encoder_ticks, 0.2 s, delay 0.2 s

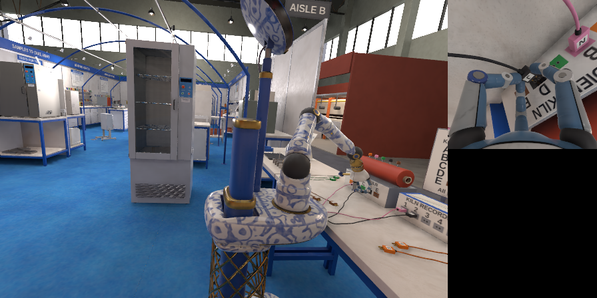R joints -64 50 -50 101 69 28 -40, 596 253 900, 46 11 -88, 85 25 47, 17, tips 0 -10 132, 23 9 147, -13 3 144. Torso joints 540. Base. Camera -327 -796 1325, 11 97 -20, 99 -10 6
1326,2620,1479,3192,2830,2369,1595,17,0,-10,132,23,9,147,-13,3,144,540,0,0,2048

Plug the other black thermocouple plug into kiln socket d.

1341,2634,1476,3163,2823,2392,1624,2,0,-10,132,6,5,141,6,1,134,540,0,0,2048
